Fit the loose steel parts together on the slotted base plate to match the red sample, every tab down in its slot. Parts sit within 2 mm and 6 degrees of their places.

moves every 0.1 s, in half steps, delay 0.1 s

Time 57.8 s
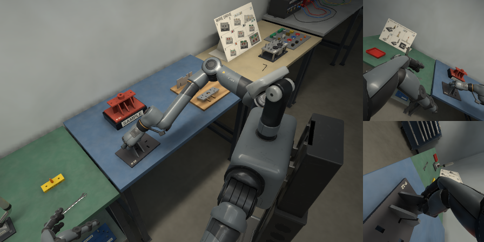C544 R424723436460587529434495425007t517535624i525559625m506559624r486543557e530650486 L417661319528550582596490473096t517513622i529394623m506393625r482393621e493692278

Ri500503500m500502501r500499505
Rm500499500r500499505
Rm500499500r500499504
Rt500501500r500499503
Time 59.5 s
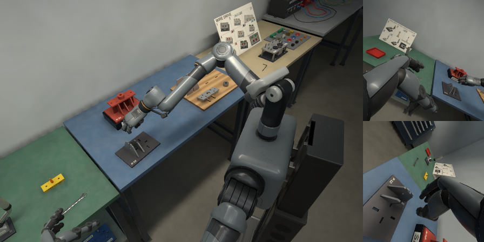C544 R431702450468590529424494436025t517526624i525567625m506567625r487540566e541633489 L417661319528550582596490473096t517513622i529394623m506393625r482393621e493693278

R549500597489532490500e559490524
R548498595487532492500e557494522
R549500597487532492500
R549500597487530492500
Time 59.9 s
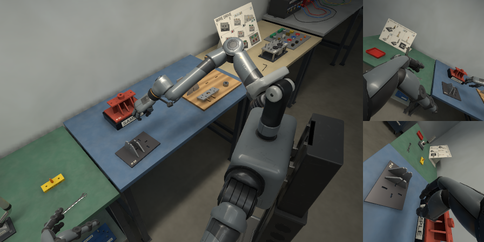C544 R442702471481594527410495456025t517526624i525567625m506567625r487540566e554631495 L417661319529550582596490473096t517513622i529394623m506393625r482393621e493692278

R549500597488530493500
R547500598487532494500
R550500599485532495500e549502509
R550498599486532497500
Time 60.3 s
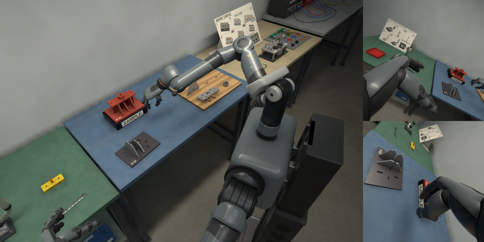C544 R452702492491597520403496478025t517526624i525567625m506567625r487540566e566633499 L417661319528550582596490473096t517513622i529394623m506393625r482393621e493692278

R549498597487532499500
R549500597486532497500
R550500599486532497500
R550498599486530500500e532504501
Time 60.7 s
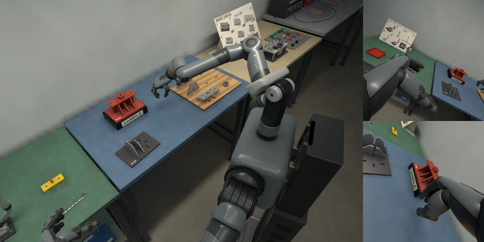C544 R463702513497599511400496502025t517526624i525567625m506567625r487540566e576634501 L417661319528550582596490473096t517513622i529394623m506393625r482393621e493693278

R550500599487530502500
R549498597488532503500
R553500599487532502500
R550500599488532503500
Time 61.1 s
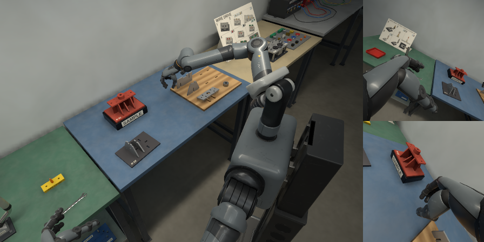C544 R474702534497600501403497525025t517526624i525567625m506567625r487540566e583636502 L417661319528550582596490473096t517513622i529394623m506393625r482393621e493693278

R550500599488532503500
R552500598487530506500e501504502
R552500598487530506500
R552498598488532508500
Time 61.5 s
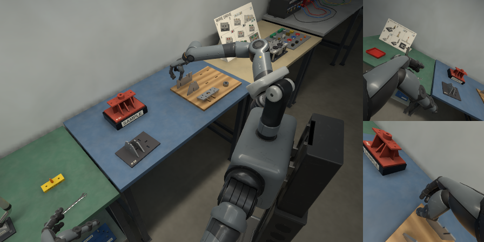C544 R484702555493599491412498547025t517526624i525567625m506567625r487540566e585638502 L417661319528550582596490473096t517513622i529394623m506393625r482393621e493693278

R550502596488532508500
R547510591490530507500
R541520578493524507500
R529538555496518505500
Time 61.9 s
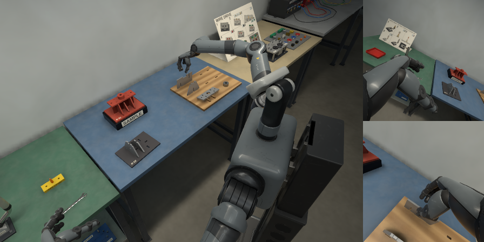C544 R495703575485598485425499566025t517526624i525567625m506567625r487540566e582641503 L417661319528550582596490473096t517513622i529394623m506393625r482393621e493693278

R517552534497510502500
R507546515500504500500e482516505
R503530505e491504501
R500514500
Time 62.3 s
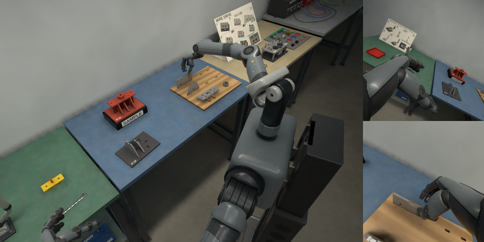C544 R499712584481597483431499572025t517526624i525567625m506567625r487540566e577647505 L417661319528550582596490473096t517513622i529394623m506393625r482393621e493693278

R502504499500502500500
hold
hold
R500508500
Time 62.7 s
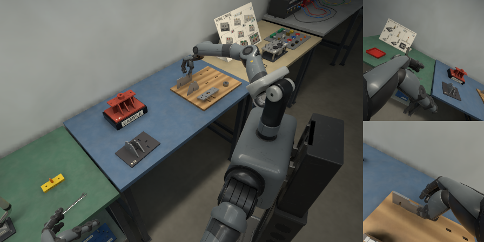C544 R499714584481597484432499573025t517526624i525567625m506567625r487540566e577647505 L417661319528550582596490473096t517513622i529394623m506393625r482393621e493692278

R500518500
R500528500
R498534501501500502500t500503500i500496500m500497500
R498532501t500506500i499494500m500494500
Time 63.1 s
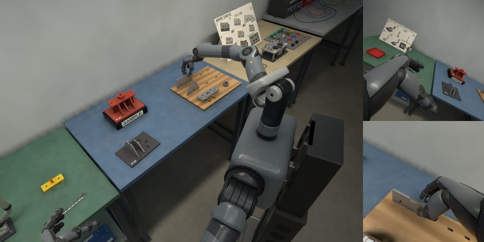C544 R499717584481597484432499573025t517526624i525567625m506567625r487540566e576648505 L417661319528550582596490473096t517513622i529394623m506393625r482393621e493692278

R500522500i499493500
R500512500t500505500i499493500m500494500
Rt500504500i499493500m500494500
Rt500504500i499493500m500494500
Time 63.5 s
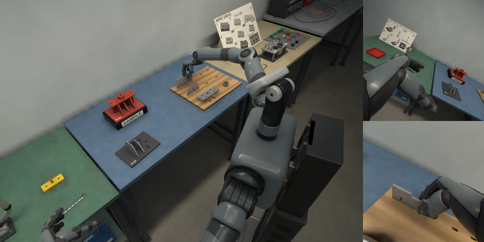C544 R499722584481597484432498573012t517532624i525560625m506561625r487540566e575650505 L417661319528550582596490473096t517513622i529394623m506393625r482393621e493692278

Rt500504500i499494499m500494499
Rt500505500i500497499m500494499
Rt500507498i499494498m500497498
Rt502522491i499487495m500491495r500500498
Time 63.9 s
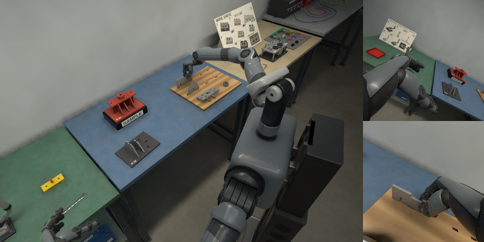C544 R499722584481597484432498573003t517535624i524554625m506554625r487540566e575650505 L417661319528550582596490473096t517513622i529394623m506393625r482393621e493692278

Rt505535482i498480491m500485491r500500497
Rt506538479i498478489m500483490
Ri498476489m500482489r500500497
R502494499r500500497
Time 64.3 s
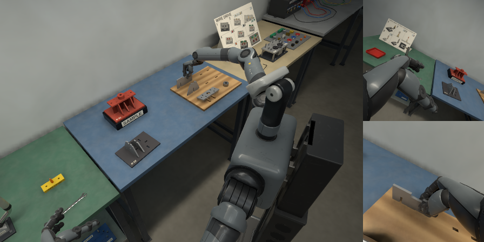C544 R499722584481597484432498573000t517538623i524554625m506554624r487540563e575650505 L417661319528550582596490473096t517513622i529394623m506393625r482393621e493692278

R502488499
R500478500i498476488r500500497
R500468500
R503462501
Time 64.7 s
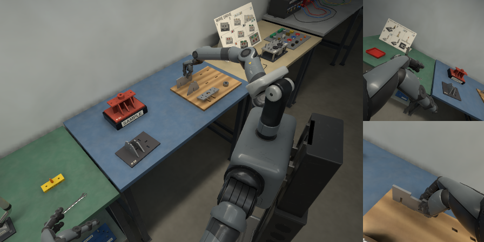C544 R498720584481597484432498573000t517538623i524553626m506554624r487540560e576650505 L417661319528550582596490473096t517513622i529394623m506393625r482393621e493692278

R502464499m500483490r500501498
R499470498
R500480500
R500490500498500501500t507537479r500501499
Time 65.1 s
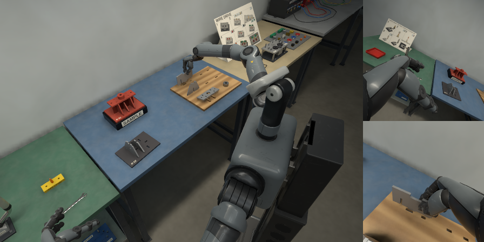C544 R499714584481597484432498573000t516537623i524553625m506553624r487541558e577647505 L417661319528550582596490473096t517513622i529394623m506393625r482393621e493692278

hold
hold
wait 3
R501494497
hold
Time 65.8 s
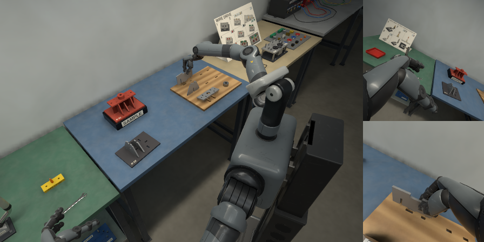C544 R499714584480597484432498573000t517537623i524553625m506553624r487542557e577647505 L417661319528550582596490473096t517513622i529394623m506393625r482393621e493692278

hold
hold
R501486497
R501472497
R498450494e507478496
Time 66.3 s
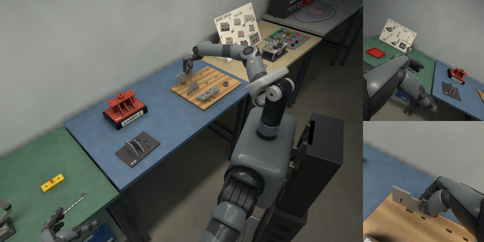C544 R499713584481597484432498573000t517537623i524553625m506553624r487542557e577647505 L417661319528550582596490473096t517513622i529394623m506393625r482393621e493692278

R496434486e512470492
R488426470
R481428455
R471440438498498501500
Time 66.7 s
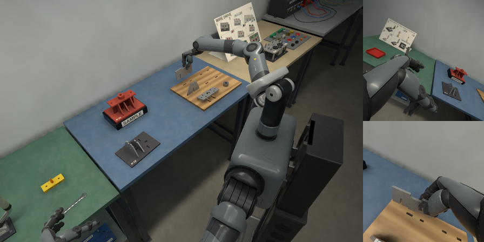C544 R498701581480597484432498573000t517537623i524553625m506553624r487542557e581641503 L417661319528550582596490473096t517513622i529394623m506393625r482393621e493693278

R463456421499498503500
R457476409499498503500
R453488402
R452496400498498501500e516492495
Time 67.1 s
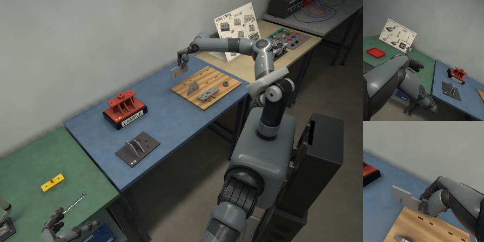C544 R490692565479596484431497572000t517538623i524553625m506553624r487542557e589637501 L417661319529550582596490473096t517513622i529394623m506393625r482393621e493693278

R451496398498498504500e508488495
R452496400498498504500
R453496399
R453498399499498503500
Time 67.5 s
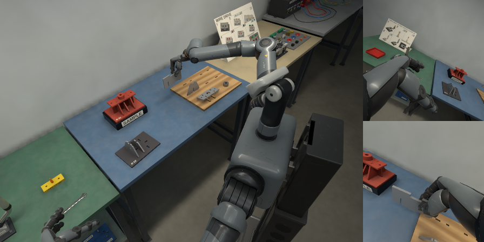C544 R479692544478596483430497571000t517538623i524553625m506553624r487542557e591635500 L417661319528550582596490473096t517513622i529394623m506393625r482393621e493692278

R452498400498498504500
R452498400
R452496400499498503500e468486499
R452496400499496503500e463484498
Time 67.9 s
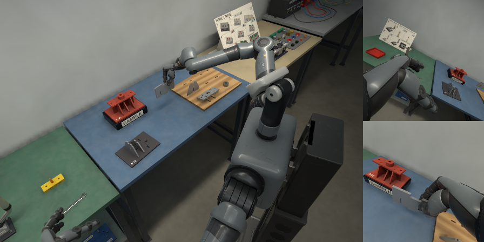C544 R469692522477596482429496571000t517538623i524553625m506553624r487542557e588635500 L417661319528550582596490473096t517513622i529394623m506393625r482393621e493692278

R453496399e456486498
R455496401497498502500e453488497
R453496402498498504500e446486494
R453496402e440486492
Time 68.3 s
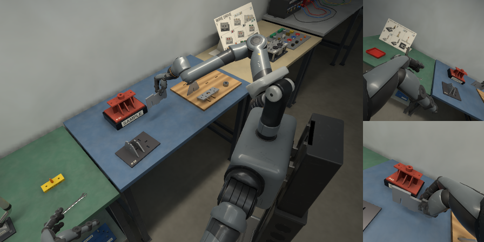C544 R459692500476595481428496569000t517538623i524553625m506553624r487542557e578631500 L417661319528550582596490473096t517513622i529394623m506393625r482393621e493692278

R452496400499498503500t508537479i498475487m500484491r500501500e435488488
R452498400498498504500e433490484
R452496400e429490479
R453496402499498503500e429490475
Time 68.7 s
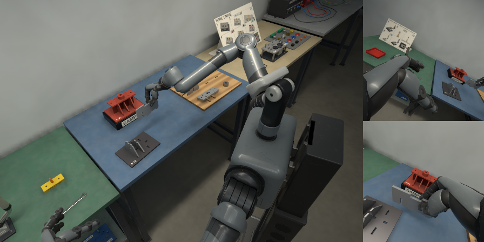C544 R448692478475595480427495568000t517537623i524553625m506553624r486543557e565629497 L417661319528550582596490473096t517513622i529394623m506393625r482393621e493693278

R453498402e425492470
R455506405499498503500e427498469
R459518415498498504500e432504468
R473538441
